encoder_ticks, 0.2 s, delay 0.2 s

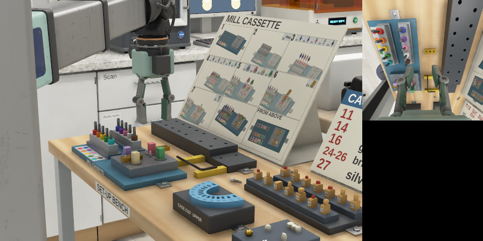R joints 50 94 148 147 0 -94 -49, 533 -576 88, -1 0 -100, -1 -100 0, 44. Torso joints 625. Camera -529 -24 390, 84 -49 -25, -50 -86 -1
2616,3115,148,147,2044,977,1488,44,625

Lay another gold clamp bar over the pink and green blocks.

2615,3075,164,164,2044,1019,1489,44,626
